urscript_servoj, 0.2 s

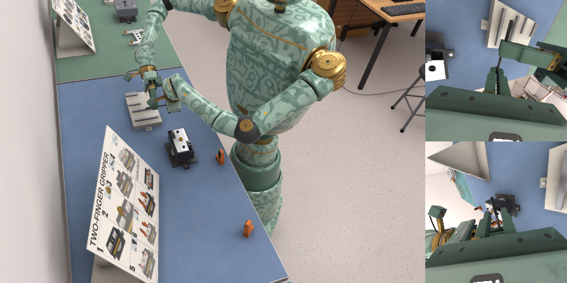R joints 67 76 -92 115 -60 31 12, 409 -220 141, 28 77 -57, -19 -53 -82, 24. L joints 66 -4 -77 80 101 -82 -100, 360 -197 138, -20 -53 -83, -28 -78 56, 4. Torso joints 397. Base. Camera 948 716 1040, -47 -52 -71, -78 62 7
servoj([1.1752, 1.3306, -1.6091, 2.0082, -1.0400, 0.5333, 0.2048]) # right
rq_move(200) # right
servoj([1.1444, -0.0766, -1.3455, 1.3996, 1.7585, -1.4361, -1.7375]) # left
rq_move(245) # left
set_torso([0.397])
set_base([0.000, 0.000, 0.0000])

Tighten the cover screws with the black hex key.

servoj([1.1766, 1.3299, -1.6101, 2.0091, -1.0431, 0.5322, 0.2092]) # right
servoj([1.1459, -0.0149, -1.3379, 1.4546, 1.7720, -1.4483, -1.7411]) # left
rq_move(254) # left
set_base([0.000, 0.000, 0.0001])
